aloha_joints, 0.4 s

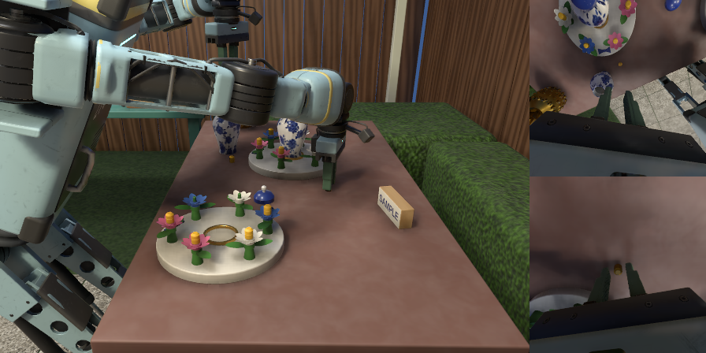R joints 103 -13 -94 37 -98 79 78, 583 68 23, 0 0 -100, -46 -89 0, 28. L joints 117 70 -72 133 103 -103 16, 359 299 255, -1 0 -100, -75 -66 1, 22. Torso joints 403. Base. Camera 322 -869 461, 10 91 -40, 99 -11 -1
[2.046, 1.219, -1.253, 2.317, 1.801, -1.805, 0.282, 0.20, 1.794, -0.229, -1.634, 0.640, -1.709, 1.374, 1.366, 0.26, 0.403, 0.000, 0.000, 0.000]

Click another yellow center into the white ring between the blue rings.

[2.046, 1.219, -1.253, 2.317, 1.801, -1.805, 0.282, 0.20, 1.788, -0.235, -1.637, 0.627, -1.712, 1.368, 1.360, 0.06, 0.403, 0.000, 0.000, 0.000]
